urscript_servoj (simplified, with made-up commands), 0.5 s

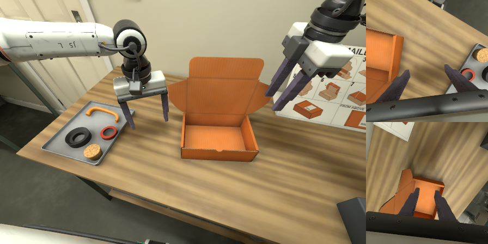R joints 95 39 -74 91 -86 104 -46, 502 -190 1024, 7 6 -100, -98 -17 -8, 44. L joints 103 39 -104 100 -81 83 -93, 468 174 912, 0 1 -100, -46 89 0, 102. Torso joints 329. Base. Head 9 49. Camera 148 11 1295, 65 10 -75, 15 -99 0
right: servoj([1.6656, 0.6824, -1.2948, 1.5959, -1.5033, 1.8139, -0.8078])
right: rq_move(167)
left: servoj([1.7952, 0.6760, -1.8095, 1.7429, -1.4177, 1.4503, -1.6283])
left: rq_move(52)
set_torso([0.329])
set_base([0.000, 0.000, 0.0000])
set_head([0.1488, 0.8507])

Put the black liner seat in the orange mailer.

right: servoj([1.8272, 0.4209, -1.5086, 0.9971, -1.4631, 1.8340, -1.0706])
left: servoj([1.8089, 1.0929, -1.8801, 1.8336, -1.4892, 1.4460, -1.2707])
left: rq_move(45)
set_torso([0.330])
set_base([0.000, 0.000, 0.0002])
set_head([0.1475, 0.8498])
